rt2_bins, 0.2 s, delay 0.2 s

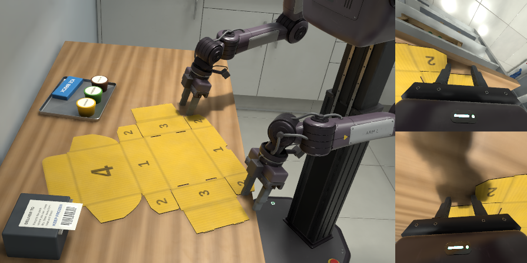R 398 -256 15, 25 -8 -97, 17 99 -3, 49. L 469 180 15, 26 -1 -97, 15 99 4, 49. Base. Camera 1077 736 784, -48 -65 -58, -84 54 10

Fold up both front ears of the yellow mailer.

0 128 132 141 128 128 128 139 127 124 140 128 128 128 140 128 128 128
